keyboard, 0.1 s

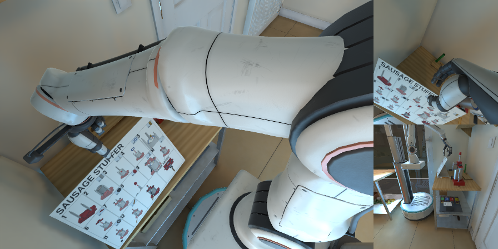R -293 548 249, 21 97 -13, -79 25 56, 40, tips 21 35 177, 33 97 178, 9 97 178, -14 57 94, -30 55 84. Base. Camera 1614, -4 86 52, 100 5 0

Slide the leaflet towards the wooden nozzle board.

> f6 s2 x9 thumb 0 3 0 index 0 -2 0 middle 0 -3 0
